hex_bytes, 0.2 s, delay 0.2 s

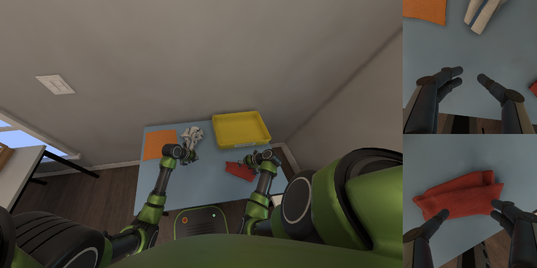R 296 854 299, 4 100 -2, 90 -5 -44, 76, tips 0 -47 145, 12 46 146, -12 46 147. L -76 801 328, -2 99 11, 98 0 21, 26, tips 0 22 145, 12 -21 146, -12 -21 147. Base. Head -8 56. Camera 1705, 0 83 56, 100 0 0

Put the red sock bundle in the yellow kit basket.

7F47AC7FF8228047F16518008008008008008008008008008506F37F07ED7B3772CB6800800800800800800800800800800800800800800
